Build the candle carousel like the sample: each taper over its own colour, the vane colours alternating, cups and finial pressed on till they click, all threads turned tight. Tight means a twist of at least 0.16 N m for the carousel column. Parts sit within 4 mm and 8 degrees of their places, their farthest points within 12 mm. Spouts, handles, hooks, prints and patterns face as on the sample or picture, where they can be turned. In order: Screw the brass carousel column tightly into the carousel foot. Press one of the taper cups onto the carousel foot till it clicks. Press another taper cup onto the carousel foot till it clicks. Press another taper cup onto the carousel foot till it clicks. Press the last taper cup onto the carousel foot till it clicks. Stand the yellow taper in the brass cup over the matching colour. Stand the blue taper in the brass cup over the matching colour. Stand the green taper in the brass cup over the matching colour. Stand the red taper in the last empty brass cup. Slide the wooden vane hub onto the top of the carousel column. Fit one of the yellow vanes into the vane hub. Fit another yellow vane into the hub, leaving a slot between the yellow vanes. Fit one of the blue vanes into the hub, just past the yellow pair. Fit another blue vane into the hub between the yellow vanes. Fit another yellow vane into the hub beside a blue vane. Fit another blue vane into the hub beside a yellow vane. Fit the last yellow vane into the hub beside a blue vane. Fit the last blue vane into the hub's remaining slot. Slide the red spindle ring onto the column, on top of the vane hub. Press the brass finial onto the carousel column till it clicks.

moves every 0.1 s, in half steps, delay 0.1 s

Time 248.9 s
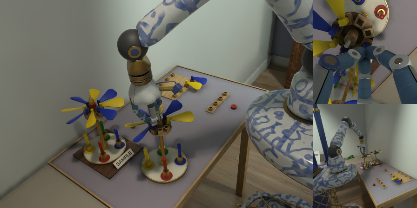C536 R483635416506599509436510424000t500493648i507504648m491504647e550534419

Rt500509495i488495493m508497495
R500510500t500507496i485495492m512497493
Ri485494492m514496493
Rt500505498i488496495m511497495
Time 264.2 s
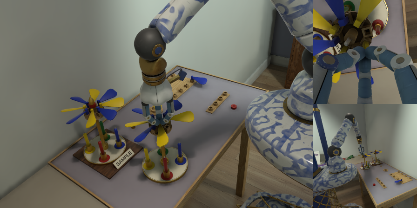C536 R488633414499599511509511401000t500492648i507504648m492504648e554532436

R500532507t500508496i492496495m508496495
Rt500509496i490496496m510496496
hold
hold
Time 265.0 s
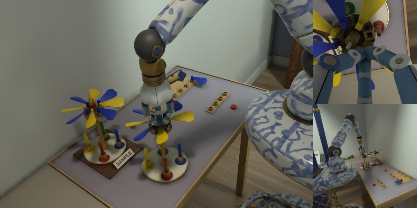C536 R488633415499599510509510401000t500494647i506504647m494504647e554532437

R510450553501526503500t500504497i495497496m505497496
R515454582499548504500t500495498i503502498m497502498
R520466593498574506500t500489499i509505499m492505499
R521480591497592508500i509505500m491505500
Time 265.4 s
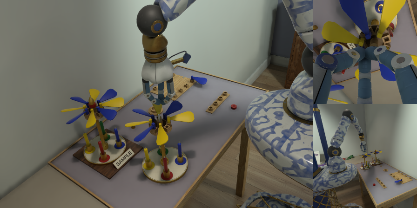C536 R491623428499600510482509402001t500491646i507504646m492504646e563527439

R519492587499598509500m493504501
R520500585499600509500
R521506584497602508500
R522512582497602508500
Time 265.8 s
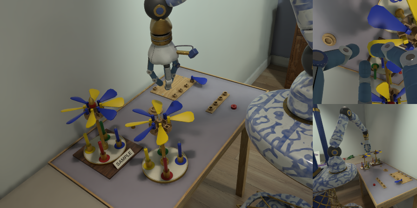C536 R495621447499600508420504441019t500483646i515509646m485509646e569524440

R522518579499600509500
R522520579499602509500
R522524582498602506500
R522526579498600506500
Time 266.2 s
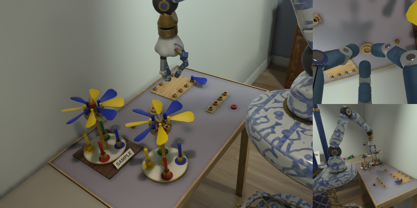C536 R500625465499600507401498513019t500483646i516509647m485509646e570524442

R521530577498602506500
R522532575498602506500
R522534575498602506500
R522534575499602504500
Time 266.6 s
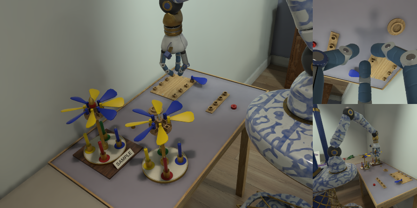C536 R505632482500600505438496578019t500483646i516509647m485509646e567526447

R520536574499600504500
R520538574499602504500
R520538574499602504500
R520538574499602504500
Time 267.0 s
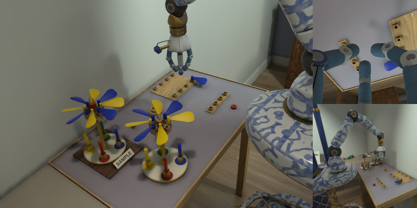C536 R509640498500600503510497599019t500483646i516509647m485509646e562531452

R520538574501602503500
R520540571501602503500
R520542571499602502500
R520542571499600502500
